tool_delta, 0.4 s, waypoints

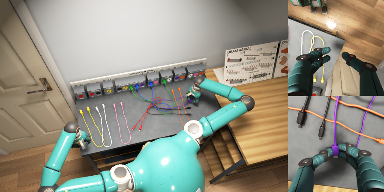R 373 1347 805, 0 100 3, -53 -3 85, 10, tips 0 -15 145, 12 13 146, -12 12 146. L -335 1237 430, 0 100 1, -85 1 -53, 27, tips 0 23 146, 12 -21 147, -12 -21 147. Base. Camera 1384, 2 85 53, 100 -2 0

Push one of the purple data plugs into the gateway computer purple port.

R499501477500500500490t500520491i500485493m500486494 L500500500500500500501t500501500i500500500m500500500 B500500500
